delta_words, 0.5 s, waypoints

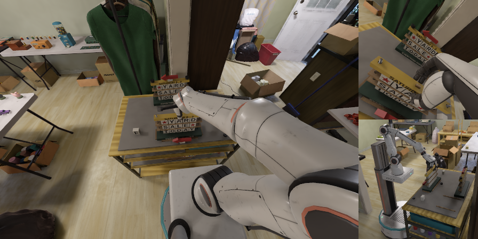R -2 569 467, 1 100 3, -12 -3 99, 41, tips 21 36 176, 33 98 178, 9 98 178, -14 59 81, -32 59 73. Base. Head -6 53. Camera 798, 0 80 60, 100 0 0

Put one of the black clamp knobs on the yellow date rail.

R right 15 up 30 open 8t500495500i500503500m500504500r500498509l501497509 B500500500
